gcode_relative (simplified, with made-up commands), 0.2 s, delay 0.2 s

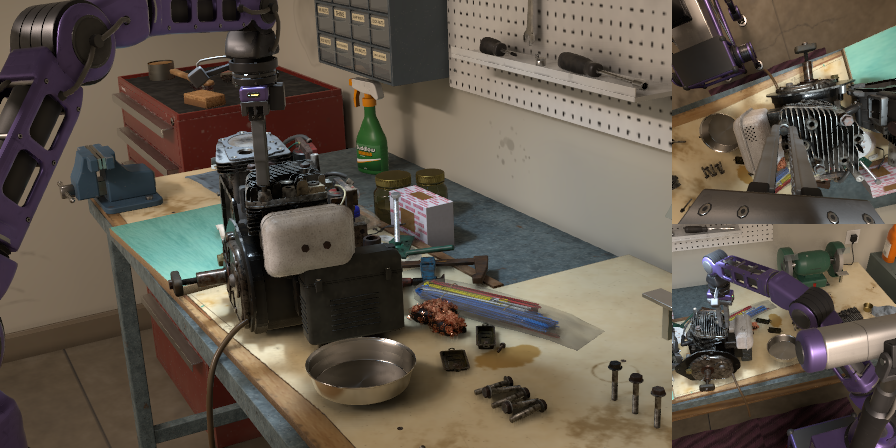R 504 360 253, -1 -1 -100, 41 91 -1, 12. Camera 34 -1009 663, 37 87 -32, 91 -41 -7

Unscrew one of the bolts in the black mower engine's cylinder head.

G91 G1 X-0.7 Y-0.1 Z0.3 A0.3 B0.1 C25.1 S0.0
